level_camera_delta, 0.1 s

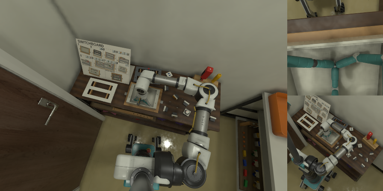R -11 959 319, 0 100 0, -66 0 75, 3, tips 0 -9 166, 7 5 166, -6 4 167. Base. Camera 953, 0 93 36, 100 0 0

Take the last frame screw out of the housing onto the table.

R501486500500500500497t500503499i497498499m504497497
